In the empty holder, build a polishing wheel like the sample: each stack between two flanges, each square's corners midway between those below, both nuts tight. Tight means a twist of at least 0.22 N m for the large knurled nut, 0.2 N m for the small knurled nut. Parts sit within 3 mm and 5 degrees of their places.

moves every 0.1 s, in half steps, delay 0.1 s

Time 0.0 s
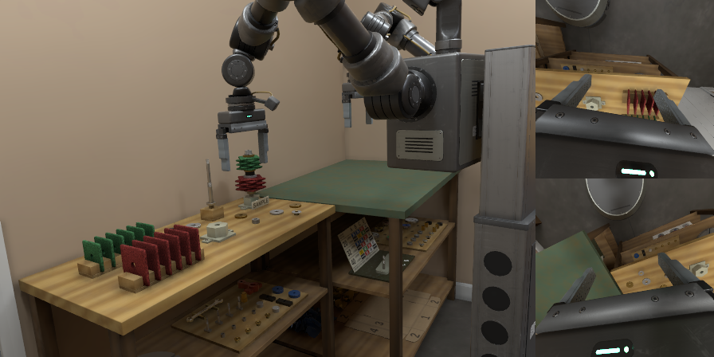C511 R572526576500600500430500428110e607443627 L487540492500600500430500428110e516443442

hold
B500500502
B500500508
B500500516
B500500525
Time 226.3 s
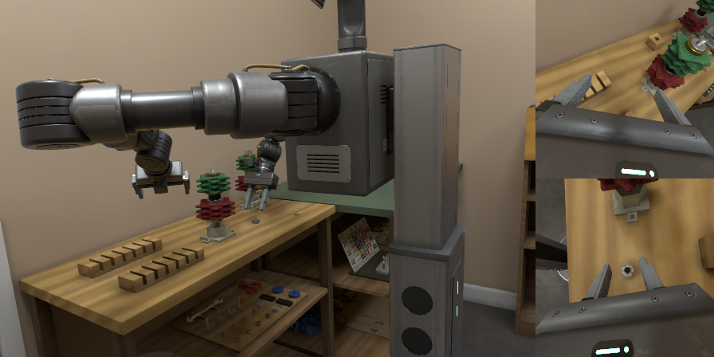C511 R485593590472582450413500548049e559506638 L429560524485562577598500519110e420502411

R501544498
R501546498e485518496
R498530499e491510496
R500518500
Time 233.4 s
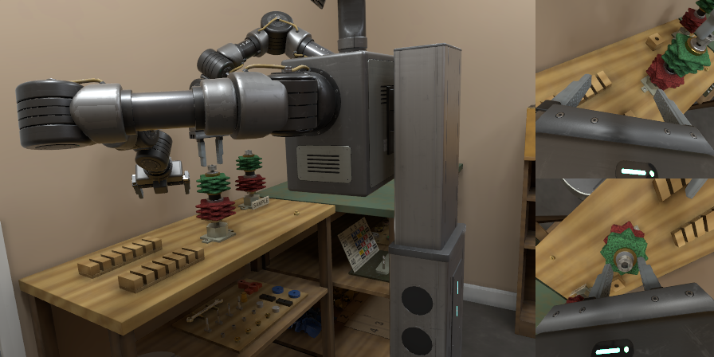C511 R457549560500600500419500442044e511453583 L429560524485562577598500519110e420502411

R500506500
hold
hold
R500502500500508500500
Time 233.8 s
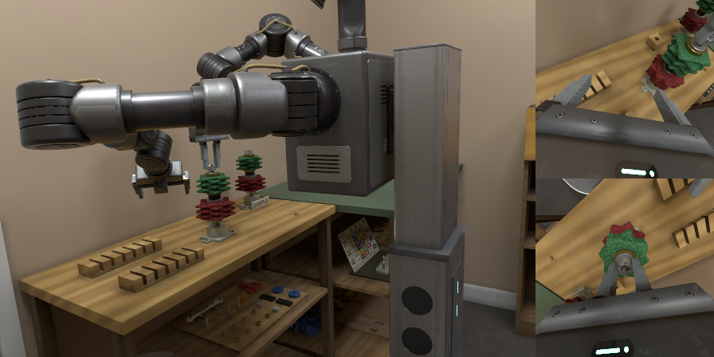C511 R457550560500600500419500442026e511454583 L429560524485562577598500519110e420502411

R500504500500548500500
R500504500500592500500
R502504501498614499500e496520515
R500504500498618499500
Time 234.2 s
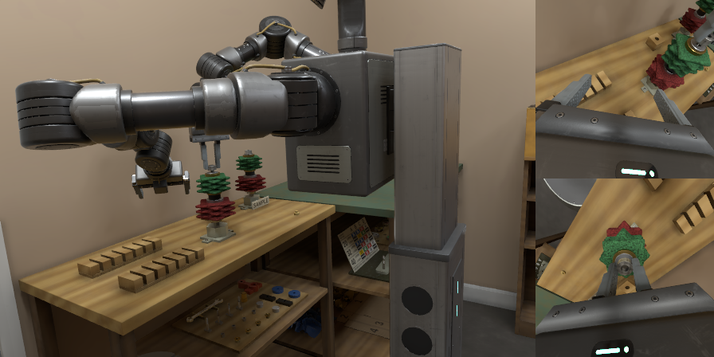C511 R457550560500600500401500484026e510457586 L429560524485562577598500519110e420503411

R500504500500618500500
R500504500500618500500
R502504501500620500500
R502504501498620499500
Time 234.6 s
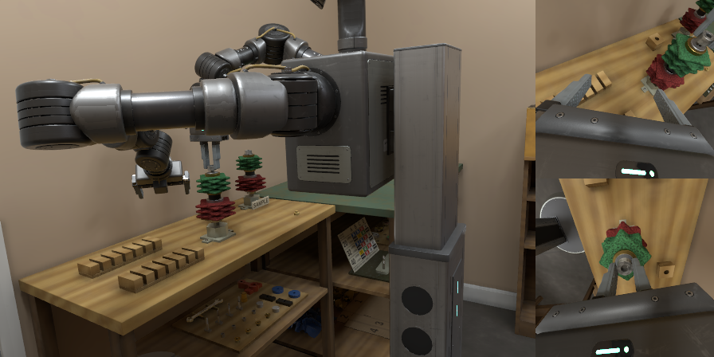C511 R457550560500600500424500565026e509462589 L429560524485562577598500519110e420503411

R500504500498618499500e497512507
R500504500500618500500e497504501
R501502498500618500500e499498497
R502502501500618500500
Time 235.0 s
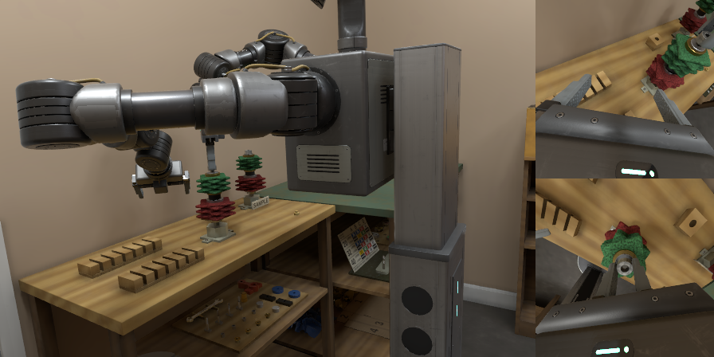C511 R457551560500600500502500600026e508463590 L429560524485562577598500519110e420502411

R502504501498618499500e500500500
R500504500498618499500
R501502498500616500500e499500497
R500502500500618500500e500502500
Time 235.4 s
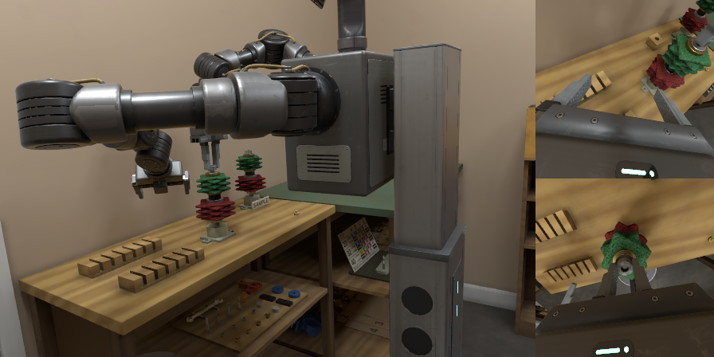C511 R457551560500600500571500571026e508464590 L429560524485562577598500519110e420502411

R500502500500618500500e500500500
R500502500500618500500e499504502
R500502500498616499500e500500500
R500502500498618499500e500500500
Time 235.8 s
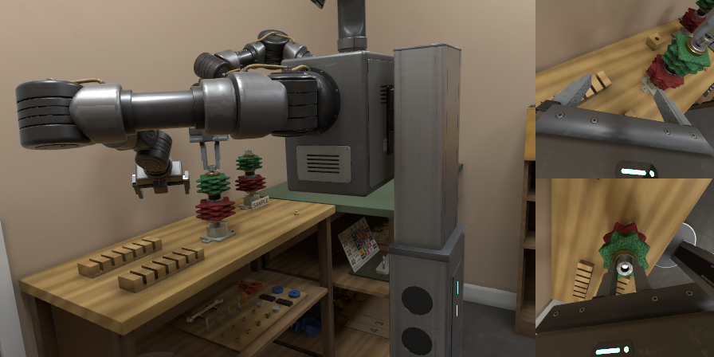C511 R457551560500600500598500480026e508464590 L429560524485562577598500519110e420503411

R500502500500618500500e500498500
R500502500500616500500e499502502
R500502500498618499500e500502500
R500502500498616499500
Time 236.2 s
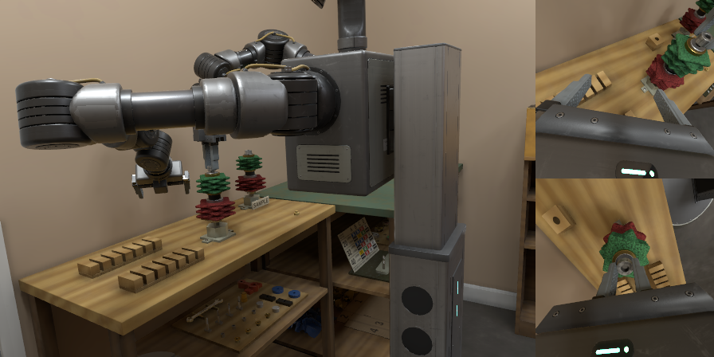C511 R457551560500600500547500412026e508463590 L429560524485562577598500519110e420503411

R500502500500616500500e498510506
R500502500500608500500e499502502
R502502501500568500500
R502502501500524500500
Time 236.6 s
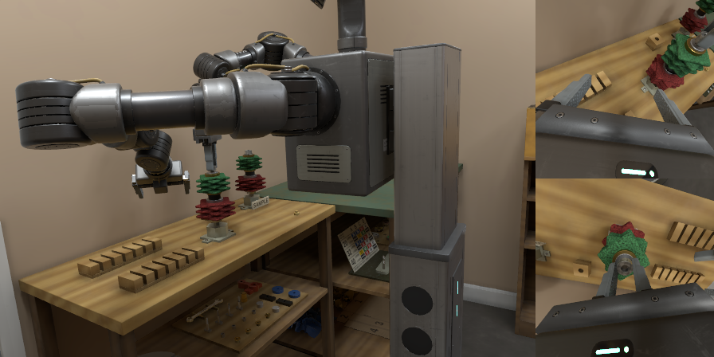C511 R457551560500600500469500405026e508465591 L429560524485562577598500519110e420502411

hold
R500502500
R500502500498500499510
hold
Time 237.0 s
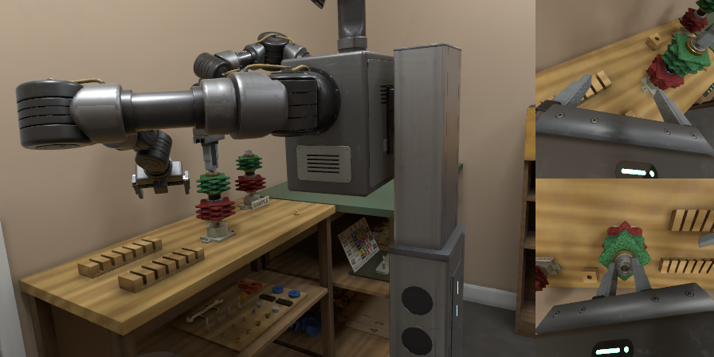C511 R457551560500600500464500407026e508465591 L429560524485562577598500519110e420502411

hold
hold
R500500500500490500500
R500500500500450500500
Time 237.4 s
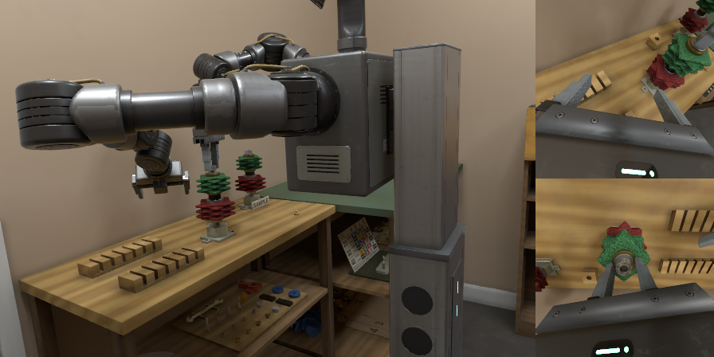C511 R457551560500600500467500406036e508465591 L429560524485562577598500519110e420502411

R500500500500408500500e506476487
R502498501500388500500
R502498501500384500500
R500500500500384500500
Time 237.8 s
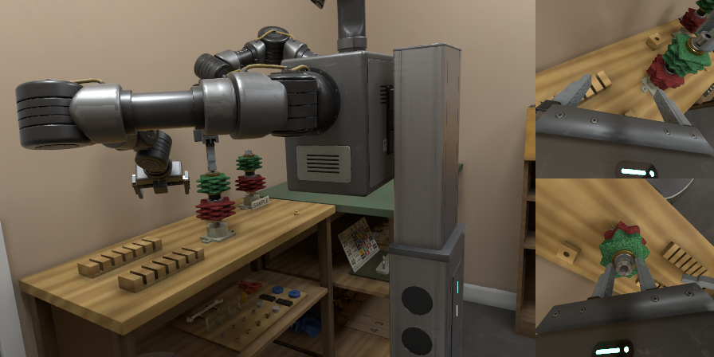C511 R457551560500600500532500405036e509461589 L429560524485562577598500519110e420502411

R500500500500384500500e506474481
R500498500499382502500
R501498498500382500500
R500500500500384500500e503476477
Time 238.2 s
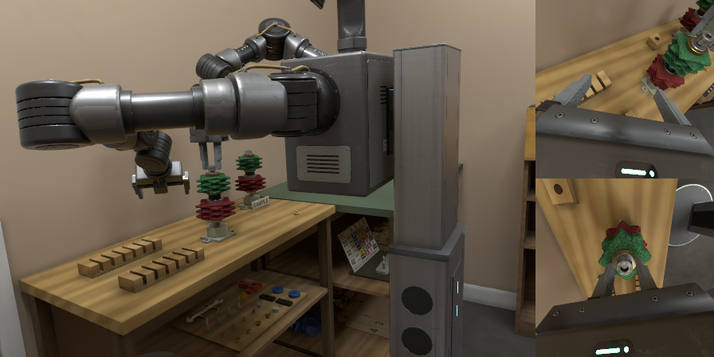C511 R457551560500600500597500474036e510455584 L429560524485562577598500519110e420503411

R500500500500384500500
R500500500500384500500
R500500500499384502500e503490493
R502500501499382502500e501500503
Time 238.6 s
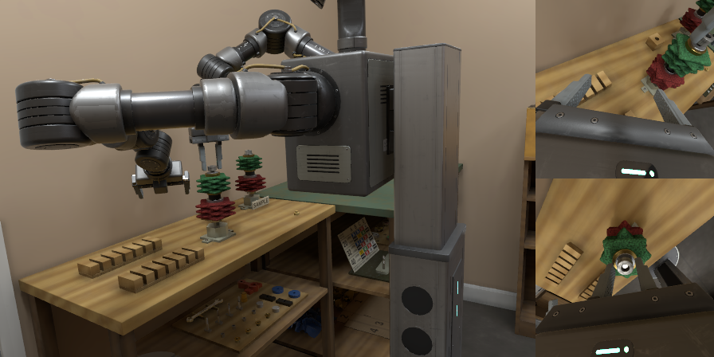C511 R457551560500600500588500548036e511452581 L429560524485562577598500519110e420502411

R502500501500384500500e501502503
R500500500500384500500e500502500
R500498500500384500500e500500500
R500498500500382500500
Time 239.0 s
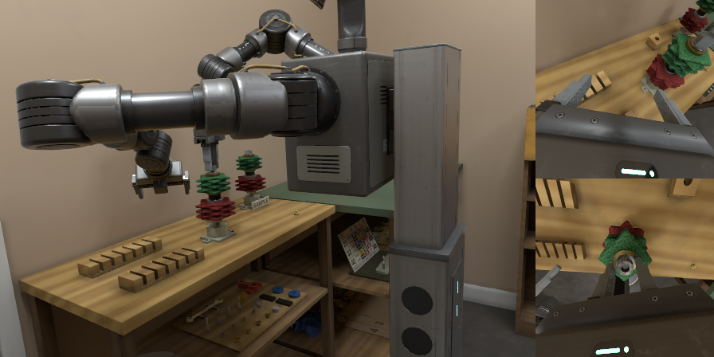C511 R457551560500600500508500600036e511452581 L429560524485562577598500519110e420502411

R500500500500384500500e500500500
R500500500500384500500e499506506
R500500500500382500500e501502503
R502500501500382500500e500500500
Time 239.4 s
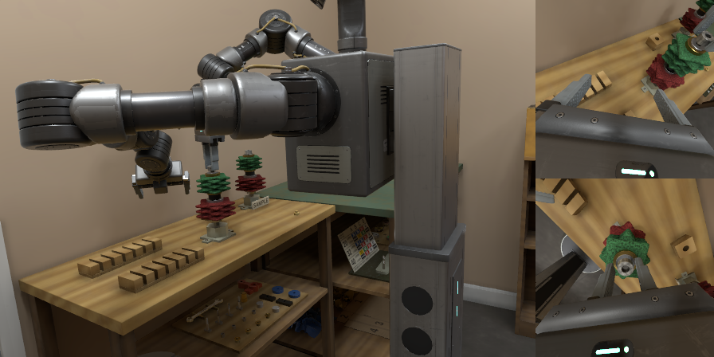C511 R457551560500600500437500578036e511452581 L429560524485562577598500519110e420503411

R502500501500384500500e500500500
R500500500500384500500e500500500
R500500500500384500500e500500500
R500500500500384500500e499498497
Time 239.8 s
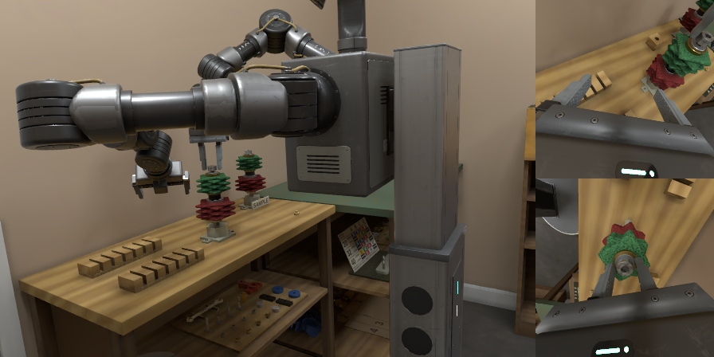C511 R457551560500600500400500490036e511452581 L429560524485562577598500519110e420503411

R500500500500392500485
R501500498500432500500
R502498501500476500500
hold
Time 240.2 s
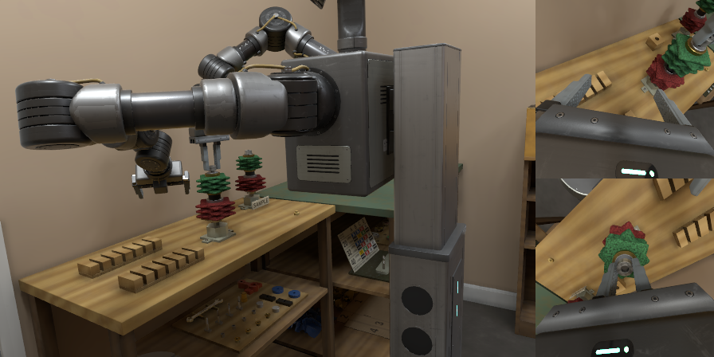C511 R457551560500600500419500442026e511450579 L429560524485562577598500519110e420502411

R500498500500508500500
R500500500500550500500
R500500500500592500500
R500500500500612500500
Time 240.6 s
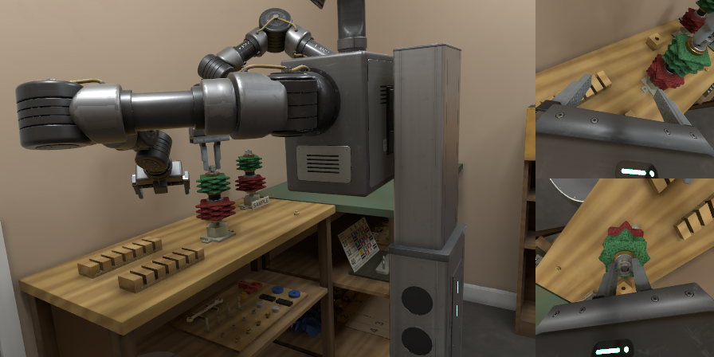C511 R457551560500600500407500464026e511451580 L429560524485562577598500519110e420502411

R500500500500616500500
R500500500500616500500
R500500500500616500500
R501500498500616500500
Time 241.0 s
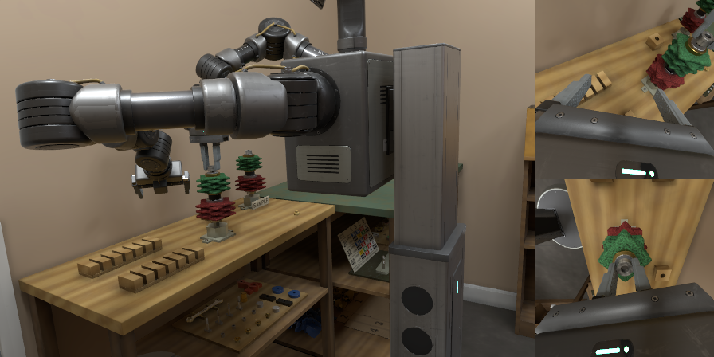C511 R457551560500600500412500548026e510456585 L429560524485562577598500519110e420502411

R503500499500618500500e497520516
R501500498500616500500
R501500498500618500500
R501500498500616500500
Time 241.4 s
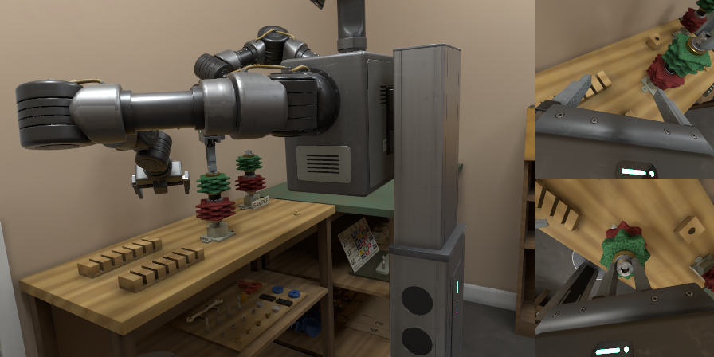C511 R457551560500600500481500598026e509461588 L429560524485562577598500519110e420503411

R500500500499616502500e499510508
R500500500500618500500e501502503
R501500498500616500500e502498501
R501500498500616500500e501500503
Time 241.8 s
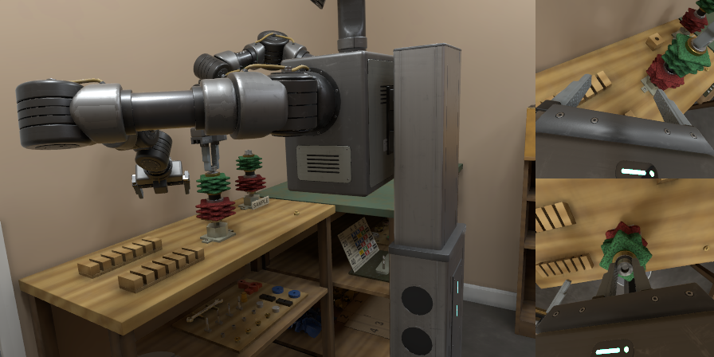C511 R457551560500600500563500578026e508464590 L429560524485562577598500519110e420502411

R501500498500618500500e502500501
R501500498500618500500e501502503
R501500498500616500500e503496499
R501500498499616502500e501500503
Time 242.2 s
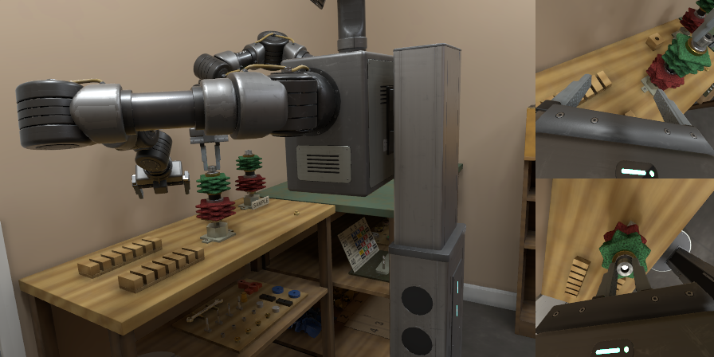C511 R457552560500600500600500491026e508464590 L429560524485562577598500519110e420502411

R501500498500618500500e502498501
R500500500498616499500
R500500500500616500500e502500501
R500500500500618500500e502498501
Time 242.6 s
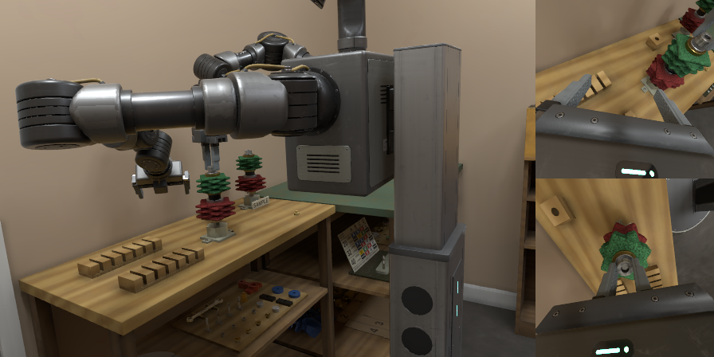C511 R457552560500600500557500418026e508464590 L429560524485562577598500519110e420503411

R500500500500618500500e504496502
R500500500500618500500e501502503
R500500500500610500500
R500500500500568500500
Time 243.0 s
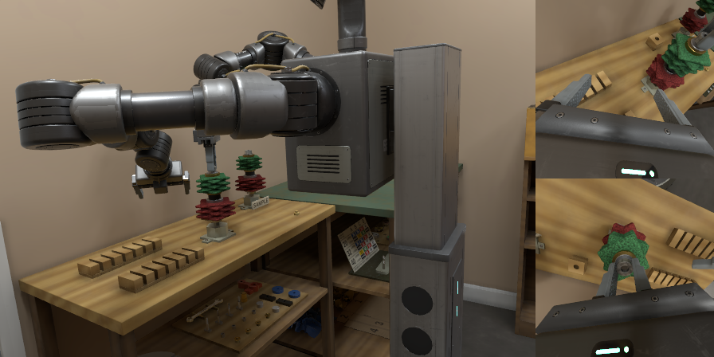C511 R457552560500600500475500403026e508465591 L429560524485562577598500519110e420503411

R500500500500524500500
hold
hold
R500500500500500500510
hold
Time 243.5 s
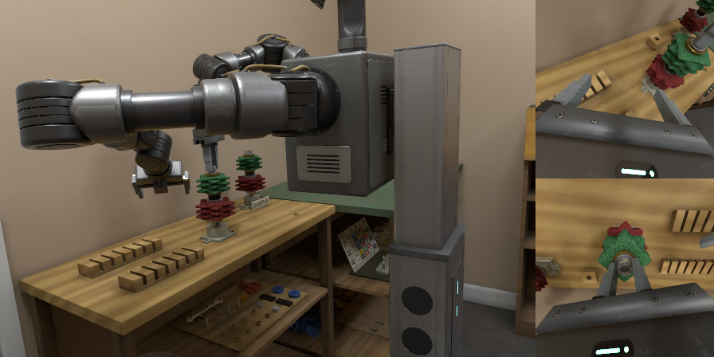C511 R457552560500600500465500406026e507466591 L429560524485562577598500519110e420502411

hold
hold
R502498501500492500500
R502498501500452500500
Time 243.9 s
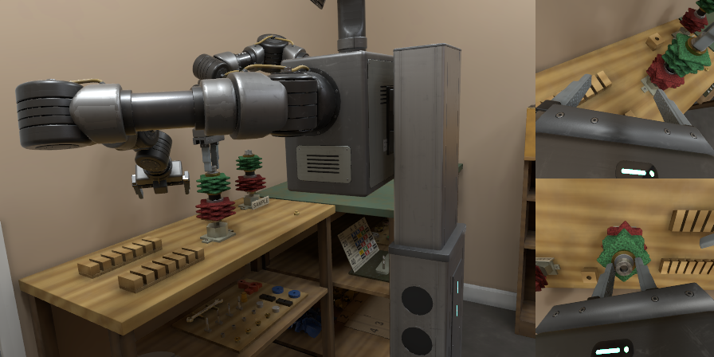C511 R457552560500600500465500406036e507466591 L429560524485562577598500519110e420502411

R500500500500408500500e506478492
R501500498500388500500
R501498498500384500500
R500500500500384500500e506476485
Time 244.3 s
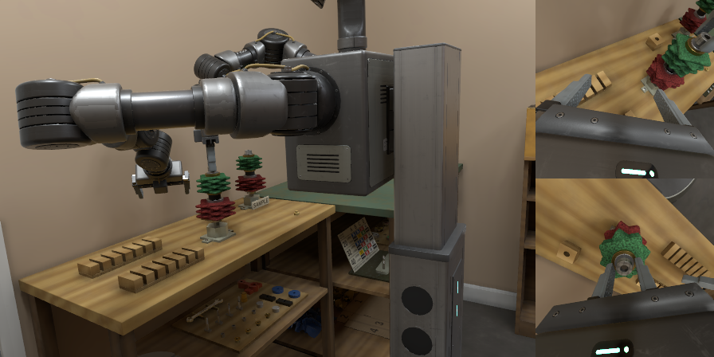C511 R457552560500600500542500409036e508462589 L429560524485562577598500519110e420502411

R499500502500384500500
R502500501500384500500
R500500500500384500500e506474481
R500500500500384500500
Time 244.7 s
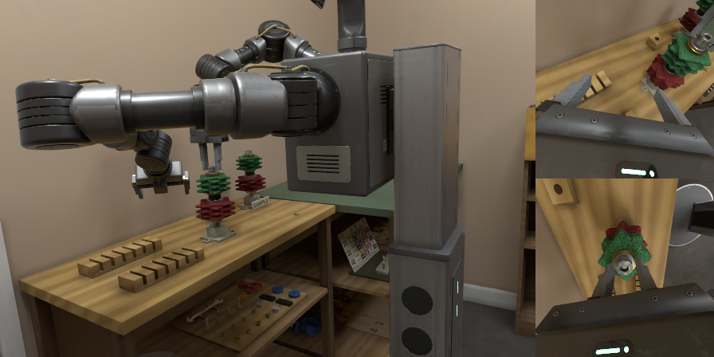C511 R457552560500600500593500463036e509458586 L429560524485562577598500519110e420502411

R500498500500382500500
R500498500500382500500e505476478
R502500501500384500500e504486486
R500500500500384500500
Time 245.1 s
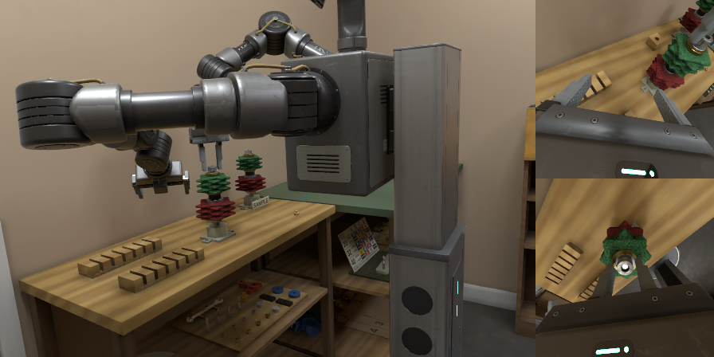C511 R457551560500600500588500548036e510453582 L429560524485562577598500519110e420502411

R500500500500384500500e500500500
R500498500500382500500e500502504
R500500500500382500500e501500503
R502500501500384500500e499502502
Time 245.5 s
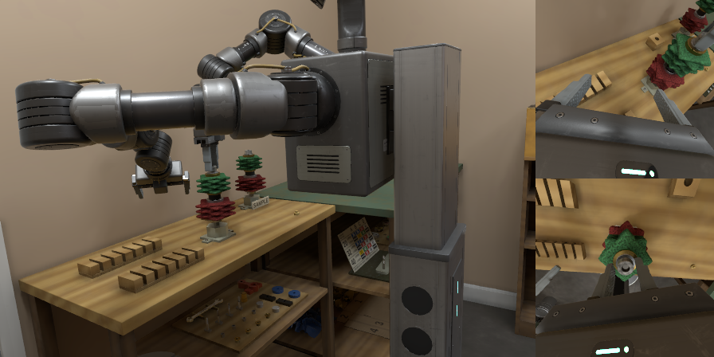C511 R457551560500600500519500598036e511452581 L429560524485562577598500519110e420502411

R502500501500384500500
R500500500500384500500e501498498
R500500500500382500500e499502502
R500500500500384500500e499502502
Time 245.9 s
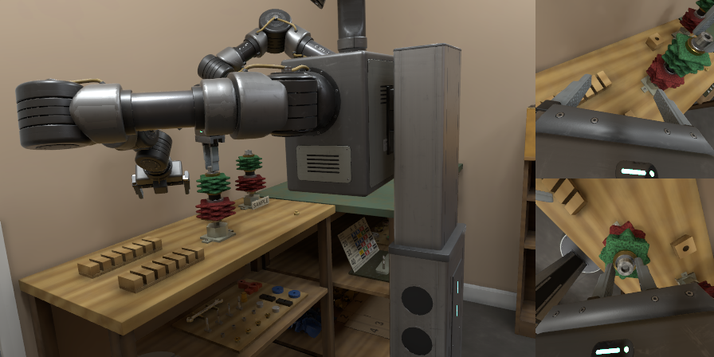C511 R457552560500600500429500570036e511452581 L429560524485562577598500519110e420502411

R500500500500384500500e499502502
R500500500500382500500e500500500
R500500500500382500500e501498498
R501500498500384500500
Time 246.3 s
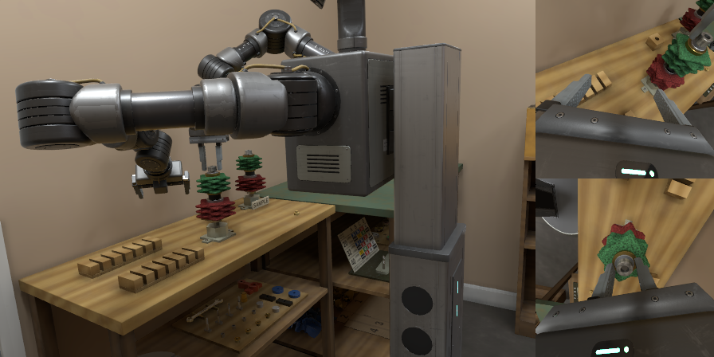C511 R457552560500600500400500490036e511452581 L429560524485562577598500519110e420502411

R500498500500392500485
R502498501500432500500
R502500501500474500500
R500500500
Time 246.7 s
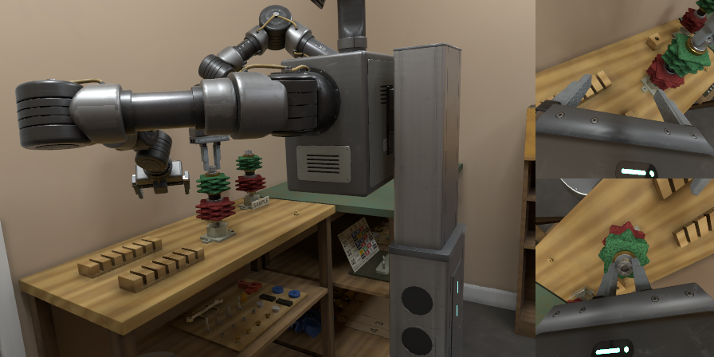C511 R457551560499600500419500442026e511449578 L429560524485562577598500519110e420502411

R500500500501508498500
R500500500500550500500
R500500500500594500500
R500500500500612500500
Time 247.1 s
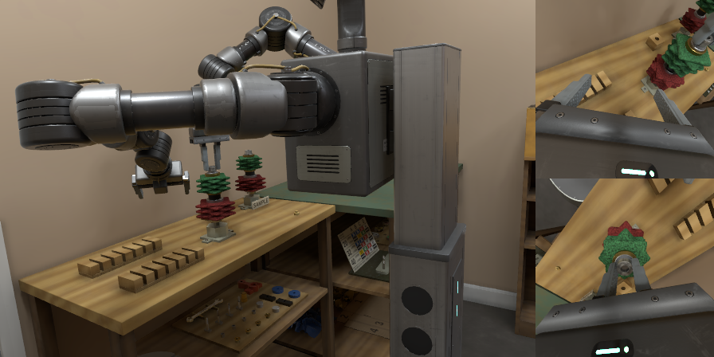C511 R457551560500600500403500474026e511451580 L429560524485562577598500519110e420502411

R500500500500616500500
R500500500500618500500
R502500501500618500500
R502500501500616500500
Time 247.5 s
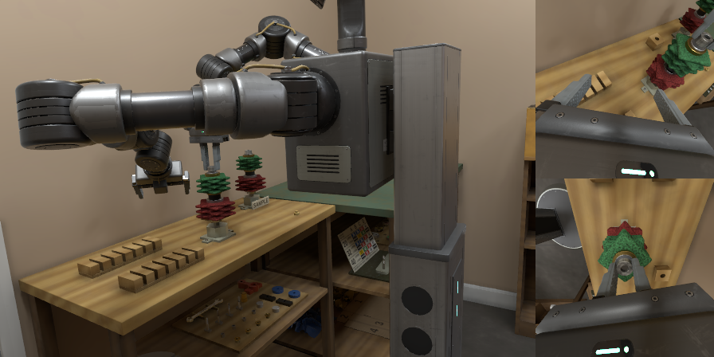C511 R457552560500600500412500548026e510455584 L429560524485562577598500519110e420502411

R501500498500616500500e496520515
R501500498500618500500
R501500498500616500500
R501500498497616501500
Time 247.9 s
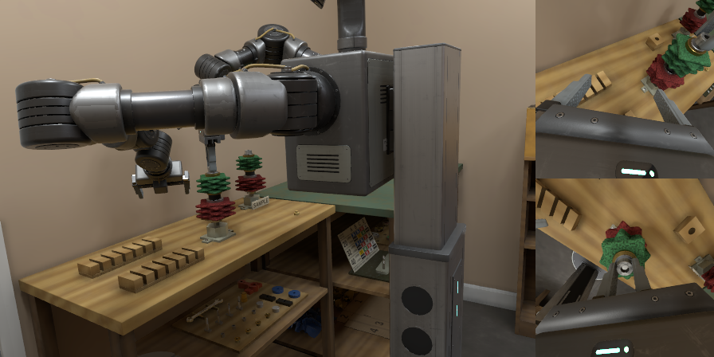C511 R457552560500600501480499598026e509460588 L429560524485562577598500519110e420502411

R500500500497618501500
R501500498500618500500e498508504
R501500498500618500500e501500498
R501500498500616500500e501498498
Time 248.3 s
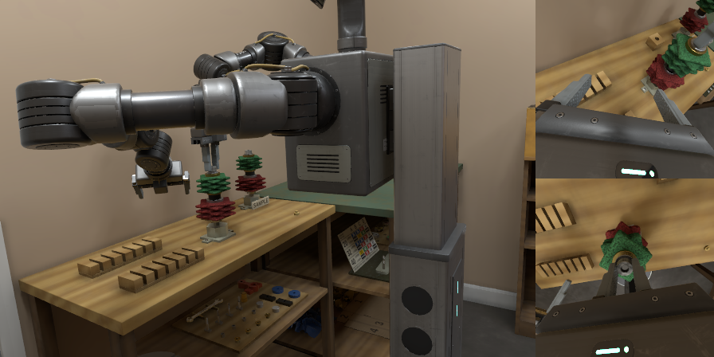C511 R457552560500600500563500578026e508464590 L429560524485562577598500519110e420502411

R501500498498616499500e499502502
R501500498498618499500e500498500
R501500498500618500500e501502503
R501500498500616500500e500500500
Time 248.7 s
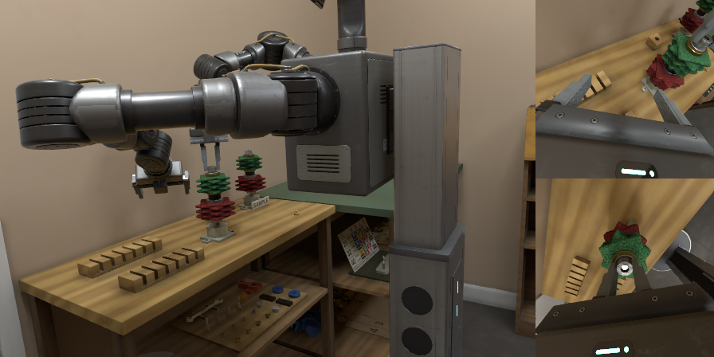C511 R457552560500600500600500502026e508464590 L429560524485562577598500519110e420502411

R500500500500616500500e500502500
R500500500500618500500e501496498
R500500500500618500500e499504502
R500500500500616500500e500500500
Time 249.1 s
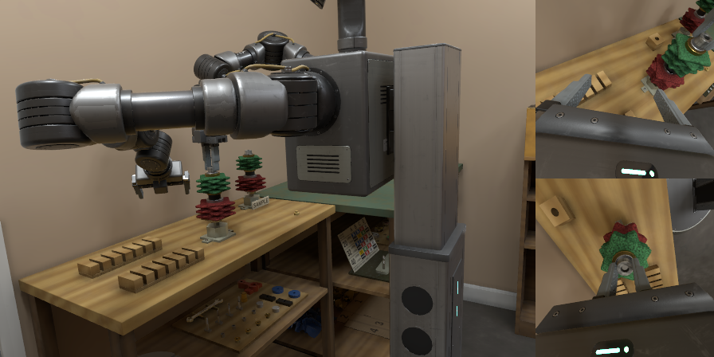C511 R457552560500600500565500424026e508464590 L429560524485562577598500519110e420502411

R500500500500618500500e501502503
R501500498500618500500
R500500500500608500500e500506504
R500500500498568499500
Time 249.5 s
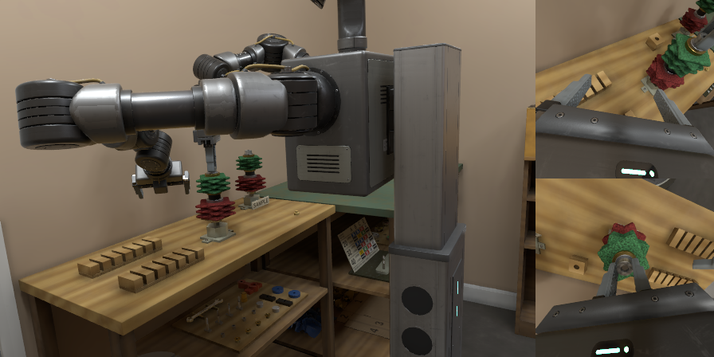C511 R457552560500600501484501401026e507466591 L429560524485562577598500519110e420502411

Re503494499
R501500498500504500500
hold
hold
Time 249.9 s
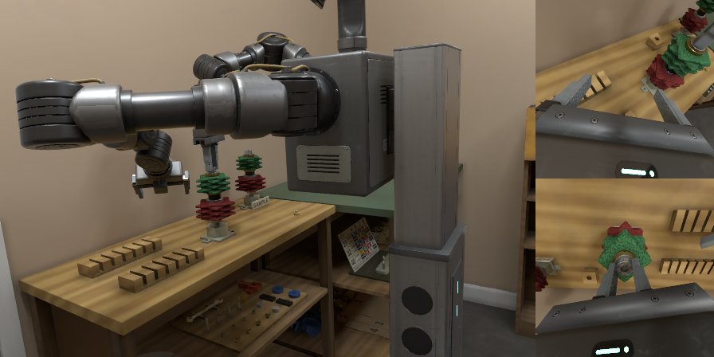C511 R457552560500600500464500407026e508465590 L429560524485562577598500519110e420502411

R500500500500500500510
hold
hold
hold
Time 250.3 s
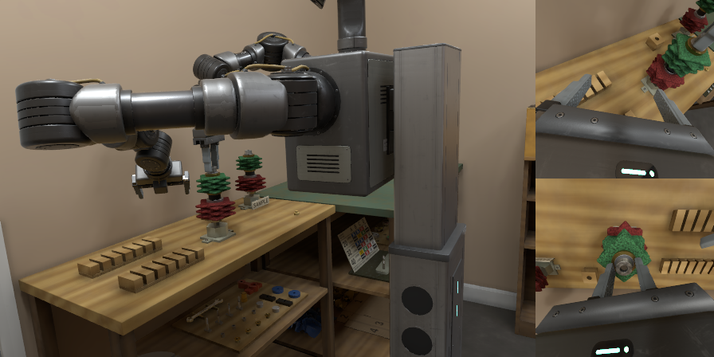C511 R457552560500600501464501407036e508465590 L429560524485562577598500519110e420502411

R502500501499492502500
R502500501500450500500
R500500500500408500500e505480489
R498500499500388500500
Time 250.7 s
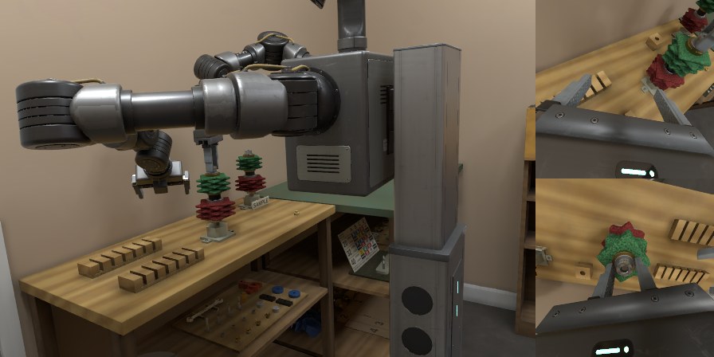C511 R457552560500600500489500401036e508464590 L429560524485562577598500519110e420502411

R501498498500382500500
R502498501500382500500e505474483
R502500501500382500500
R500500500500384500500
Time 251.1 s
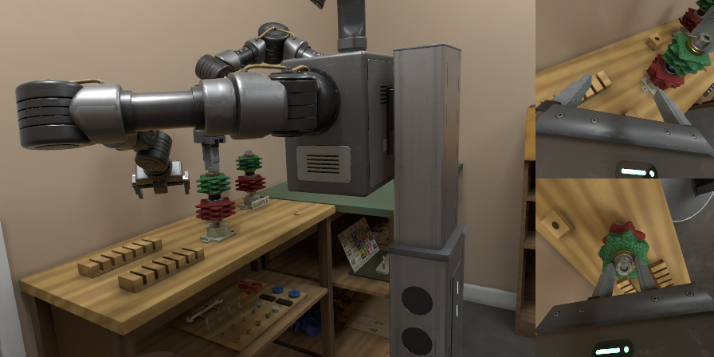C511 R457552560500600500569500427036e509459587 L429560524485562577598500519110e420502411

R500500500500384500500e505474478
R500500500500384500500
R500500500500382500500
R502500501500382500500
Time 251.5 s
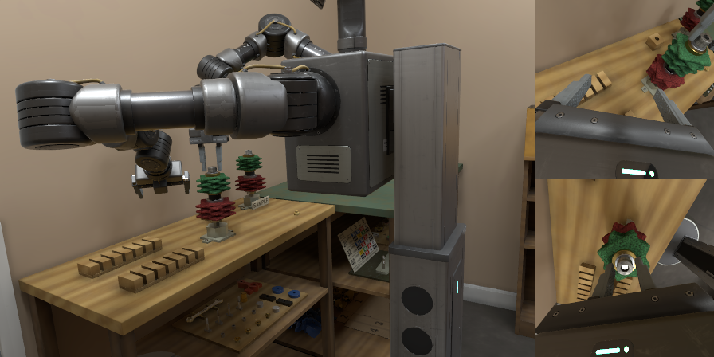C511 R457552560500600500600500506036e510454583 L429560524485562577598500519110e420502411

R502498501500384500500e502490490
R500498500500384500500e500500500
R500500500500384500500e499506506
R500500500500384500500
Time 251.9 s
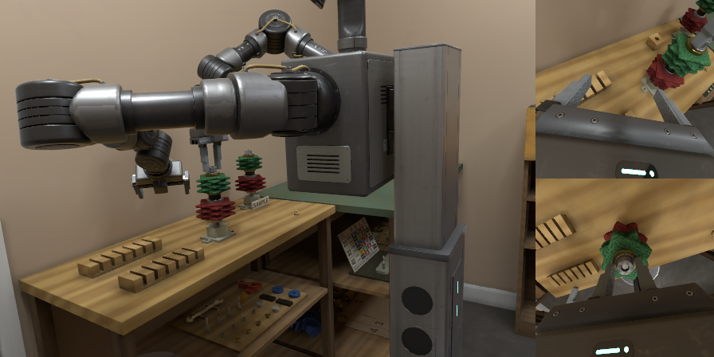C511 R457552560500600500559500581036e511452581 L429560524485562577598500519110e420502411

R500500500500384500500e500500500
R500500500500382500500
R500500500500384500500e501500503
R500500500500382500500e501504507
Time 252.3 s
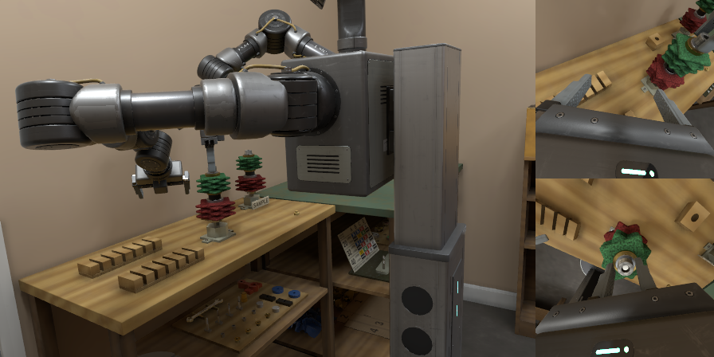C511 R457552560500600500465500594036e510452580 L429560524485562577598500519110e420502411

R500500500500384500500
R502500501500384500500e502498501
R500498500500384500500e500500504
R500500500500382500500e501500503
